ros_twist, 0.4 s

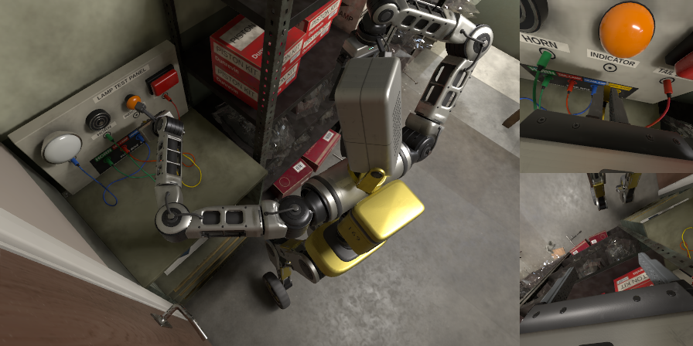R 301 -145 419, 2 2 -100, 0 100 2, 110. L 613 408 172, 74 19 -65, 25 -97 0, 12. Base. Camera -114 488 1094, 36 -30 -89, -54 -84 7

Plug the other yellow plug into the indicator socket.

right_twist: {linear: {x: 0.000, y: 0.000, z: 0.000}, angular: {x: 0.00, y: 0.00, z: 0.00}}
right_gripper: {position: 0.110}
left_twist: {linear: {x: 0.014, y: 0.001, z: 0.000}, angular: {x: 0.00, y: 0.00, z: 0.00}}
left_gripper: {position: 0.000}
cmd_vel: {linear: {x: 0.000, y: 0.000}, angular: {z: 0.000}}
